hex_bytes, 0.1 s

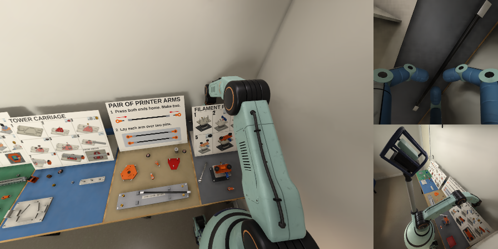R 140 664 609, -1 100 5, -12 -5 99, 25, tips 0 -21 132, 18 10 133, -18 10 133. Base. Head -8 50. Camera 696, 0 77 64, 100 0 0

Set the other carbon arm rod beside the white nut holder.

7FB83382D7C88177E6D28800800800800800800800800800800800800800800
